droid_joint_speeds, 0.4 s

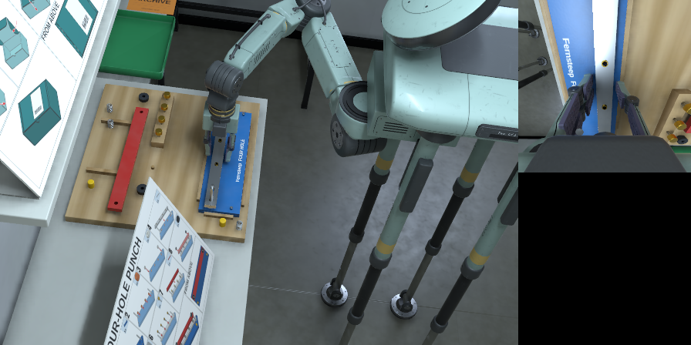R joints 69 105 -75 133 111 -90 -25, 557 4 888, 0 0 -100, 100 1 0, 38. Torso joints 598. Base. Camera 483 1234 2311, -2 -64 -77, -99 -9 10

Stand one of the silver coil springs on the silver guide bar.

[-0.11, 0.06, 0.03, -0.52, 0.04, -0.18, -0.37, 0.77, 0.000, 0.000, 0.000, 0.000]
